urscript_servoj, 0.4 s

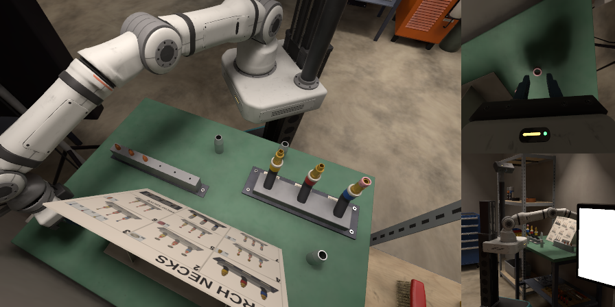R joints -30 72 36 0 72 0, 713 378 50, -1 -1 -100, 51 -86 0, 35. Torso joints 515. Base. Camera 384 658 609, -18 -51 -84, -95 32 1
servoj([-0.5255, 1.2581, 0.6280, -0.0013, 1.2635, -0.0054])
rq_move(175)
set_torso([0.515])
set_base([0.000, 0.000, 0.0000])

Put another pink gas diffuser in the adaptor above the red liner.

servoj([-0.5252, 1.2812, 0.5940, -0.0004, 1.2779, 0.0003])
set_base([0.000, 0.000, -0.0003])
